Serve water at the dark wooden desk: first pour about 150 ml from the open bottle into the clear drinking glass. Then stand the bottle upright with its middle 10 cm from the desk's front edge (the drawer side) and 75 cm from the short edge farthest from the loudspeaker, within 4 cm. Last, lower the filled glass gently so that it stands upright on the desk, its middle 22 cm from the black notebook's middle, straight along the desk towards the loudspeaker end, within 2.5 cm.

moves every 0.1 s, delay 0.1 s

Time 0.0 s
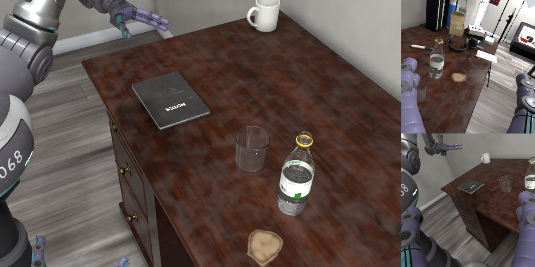C543 R465616320516512598595523482083t500450596i508549597m492549597e409584273 L472619451571516432435480427083t500550596i508451597m492451597e449568447

hold
L505503497501499500500t500498501i500502501m500502501
L513509492501497500500t500491503i500507502m500507502
L522515488502495500500t500498501i500502501m500502501
L531521485503493500500t500493502i500506502m500506502
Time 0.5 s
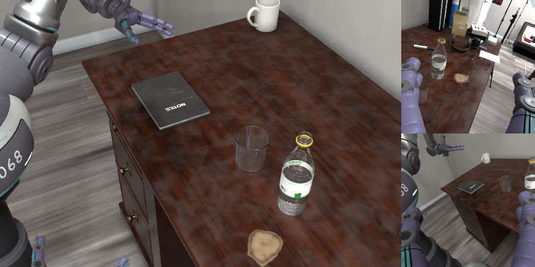C543 R465616320516512598596523482083t500450596i508549597m492549597e409584273 L476622448573517434437481425080t500545598i508454598m492454598e450569446

L537525484504492500500t500503498i500498499m500498499
L539526485504491500500t500498500i500502500m500502500e518511495
L539526483504491500500t500493502i500506501m500506501e522513492
L537526479504491501500t500503499i500497499m500497499
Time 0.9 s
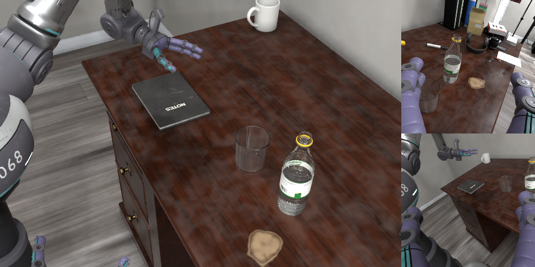C543 R465616320516512598596523482083t500450596i508549597m492549597e409585273 L493633442581520445447486417077t500544598i508456598m492456598e456572445

L535526475504491501500
L533525472505491500500e513515499
L532524469505490500500
L531524468505490500500
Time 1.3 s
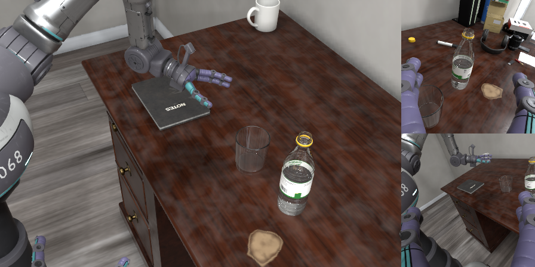C543 R465616320516512598596523482083t500450596i508549597m492549597e409584273 L509645430588524458459492409083t500547597i508453597m492453597e464579443

L530524470505490500500
L530523474504490500500
L526519480503492500500
L519513486502494500500
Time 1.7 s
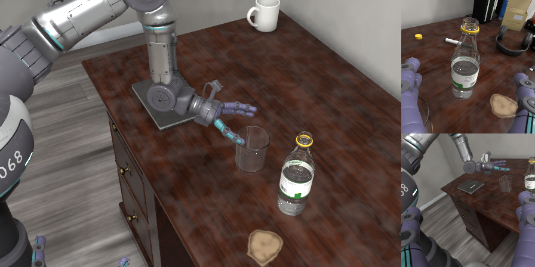C543 R465616320516512598596523482083t500450596i508549597m492549597e409584273 L522656418593527473473498404083t500548596i508453597m492453597e473589437

L511507492502497500500
L504503497501499500500
hold
hold
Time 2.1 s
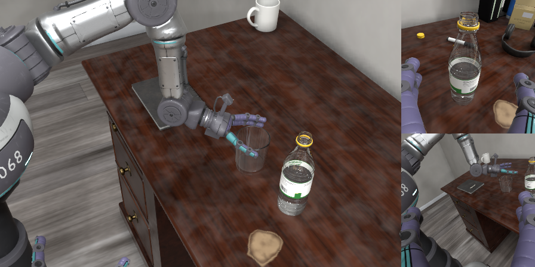C543 R465616320516512598596523482083t500450596i508549597m492549597e409584273 L526659415594527478477500403083t500548596i508453597m492453597e477593432

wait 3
L500499500
hold
hold
L500501500
L505509500t500498500i500501500m500501500
L510519498t500493502i500505501m500505501
L516529496t500500499i500500499m500500499
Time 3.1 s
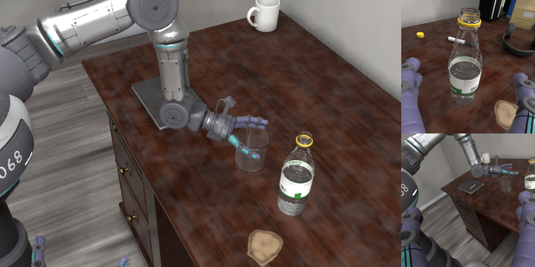C543 R465616320516512598596523482083t500450596i508549597m492549597e409584273 L528662415594527478477500403082t500547597i508453597m492453597e477594432

L521534495t500498500i500501500m500501500
L522530495t500488502i500508502m500508502
L522523495t500501500i500500499m500500499
L523517494t500504499i500498499m500498499
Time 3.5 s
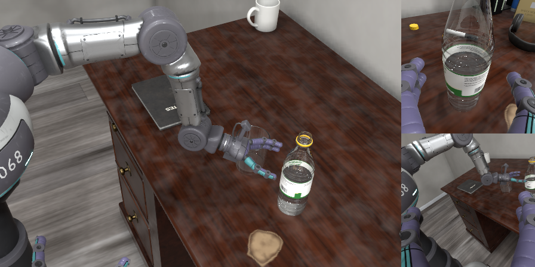C543 R465616320516512598596523482083t500450596i508549597m492549597e409584273 L537675413594527478477500403070t500539598i508458598m492458598e481609428

L524514494t500507498
L522511495
L517508496
L510504497
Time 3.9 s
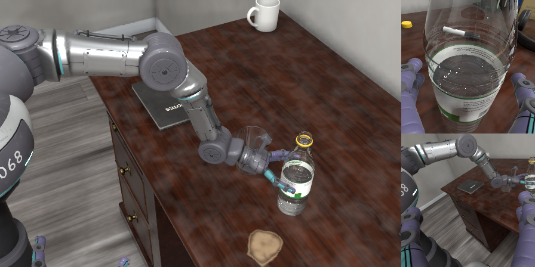C543 R465616320516512598596523482083t500450596i508549597m492549597e409584273 L547681411594527478477500403080t500546596i508455597m492455597e481619423

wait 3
Lt500496500i500503500m500503500
Lt500495500i500505500m500505500
hold
Lt500497500i500504500m500504500
Lt500498500i500504500m500504500
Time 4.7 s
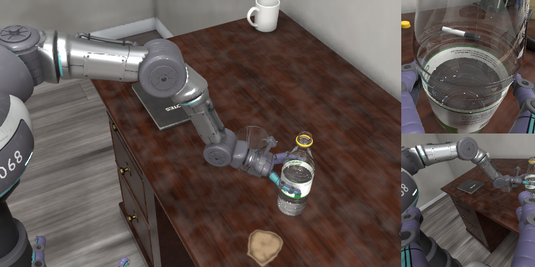C543 R465616320516512598596523482083t500450596i508549597m492549597e409585273 L549682410594527478477500403070t500541596i508460597m492460597e481622421

Lt500498500i500504500m500504500
Lt500498500i500504500m500504500
Lt500497500i500504500m500504500
Lt500497500i500505500m500505500
Lt500497500i500505500m500499500
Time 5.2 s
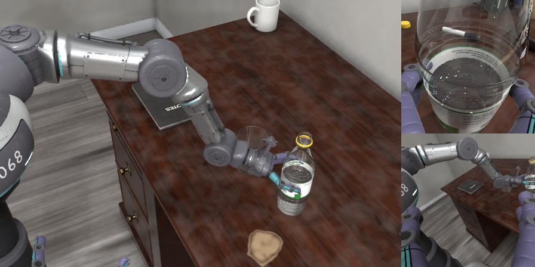C543 R465616320516512598596523482083t500450596i508549597m492549597e409585273 L549682410594527478477500403062t500538596i508464597m492464597e481622421

Lt500497500i500499500m500499500
Lt500499500i500501500m500501500
Lt500489500i500510500m500511500
Lt500477497i500521498m500521498
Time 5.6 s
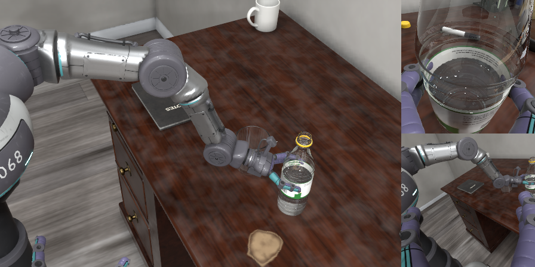C543 R465616320516512598596523482083t500450596i508549597m492549597e409585273 L549682410594527478477500403060t500536596i508465597m492464597e481622421

Lt500468492i500527496m500527496
hold
L499494500499500500500t500468491i500527495m500527495
L498484500497499501500
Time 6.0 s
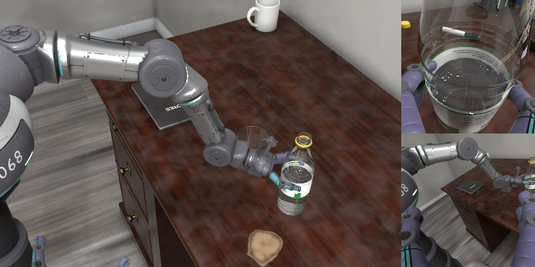C543 R465616320516512598596523482083t500450596i508549597m492549597e409585273 L549682410594528478477500403054t500533596i508467597m492467597e481622421

L496479500493498501500
L492483501488497501500e501484508
L490489501484496501500e500491508
L490494500482496501500
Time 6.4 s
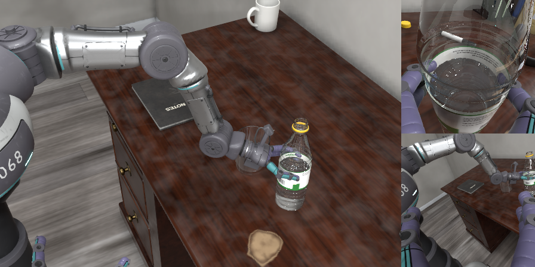C543 R465616320516512598596523482083t500450596i508549597m492549597e409585273 L546675410594526478481486403054t500532596i508467597m492467597e482614424

L490497500482496502500
L489498501482495502500
L489498500482495501500
L489499500482496501500
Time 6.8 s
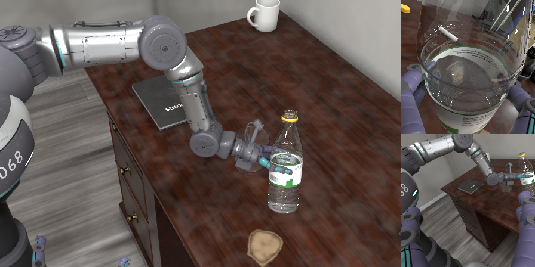C543 R465616320516512598596523482083t500450596i508549597m492549597e409585273 L542673410595522478488459410054t500532596i508467597m492467597e481613429

L489499500482496502500
L489499500482496502500
L489499500482496502500
L489499500482496502500
